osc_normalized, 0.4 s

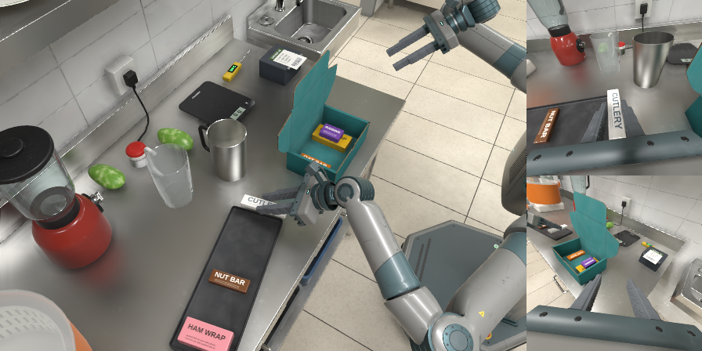R 545 -116 206, 70 41 -59, 51 -86 0, 59. L 716 446 83, 81 6 -58, 8 -100 0, 31. Base. Camera 459 981 968, 27 -55 -79, -91 -42 -1

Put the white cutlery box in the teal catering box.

[0.000, -0.002, 0.000, 0.000, 0.000, 0.000, 0.08, -0.219, -0.488, 0.202, -0.004, 0.087, -0.116, 0.53, 0.000, 0.000, 0.000]
